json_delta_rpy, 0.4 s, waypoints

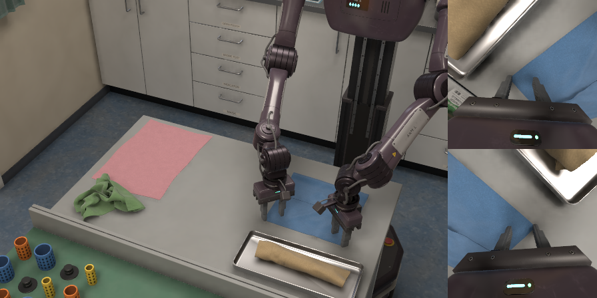R 530 -121 853, 1 1 -100, 71 -71 1, 44. L 538 85 854, 2 0 -100, -71 -70 -1, 44. Base. Camera 1700 271 2069, -71 -33 -62, -41 91 -1

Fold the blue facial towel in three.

{"right": {"position": {"x": -1.6, "y": 1.3, "z": -3.0}, "rotation": {"roll": 0.0, "pitch": 0.1, "yaw": 0.0}, "grip": 0.31}, "left": {"position": {"x": -2.6, "y": -1.1, "z": -3.3}, "rotation": {"roll": 0.4, "pitch": -0.4, "yaw": 0.0}, "grip": 0.31}}
